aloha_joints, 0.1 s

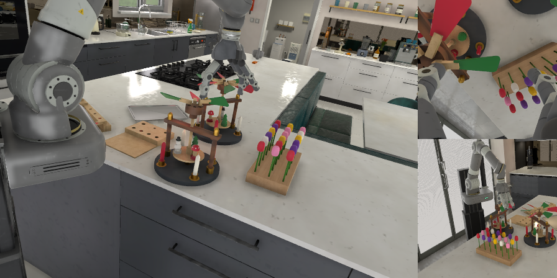R joints -19 22 -14 94 -15 73 -15, 614 81 286, 3 0 -100, 100 -3 3, 134, tips 0 -80 176, 30 125 157, 0 77 178, -30 124 157. Torso joints 880. Base. Camera -23 -698 569, 56 71 -43, 82 -56 14
[-0.335, 0.389, -0.237, 1.646, -0.262, 1.279, -0.254, 0.88, 0.000, -0.080, 0.176, 0.030, 0.125, 0.157, 0.000, 0.077, 0.178, -0.030, 0.124, 0.157, 0.880, 0.000, 0.000, 0.000]

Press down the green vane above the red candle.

[-0.332, 0.394, -0.237, 1.655, -0.254, 1.262, -0.252, 0.88, 0.000, -0.080, 0.176, 0.030, 0.124, 0.157, 0.000, 0.077, 0.178, -0.030, 0.124, 0.157, 0.880, 0.000, 0.000, 0.000]
